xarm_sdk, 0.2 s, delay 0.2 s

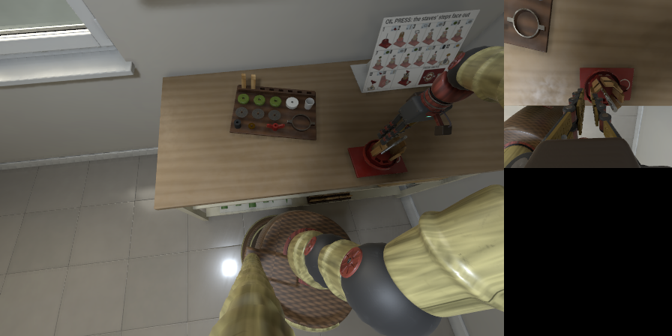R 466 -174 201, 1 0 -100, 38 -92 0, 15. Base. Camera 29 202 779, 35 8 -93, 23 -97 0
arm.set_servo_cartesian([466.1, -174.0, 200.7, 179.9, -0.3, 22.6])
arm.set_gripper_position(97)
base.move(0.0, 0.0, 0.0)

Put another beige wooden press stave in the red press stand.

arm.set_servo_cartesian([507.8, -81.2, 219.4, 180.0, -0.1, 38.1])
arm.set_gripper_position(180)
base.move(0.0, 0.1, 0.0)
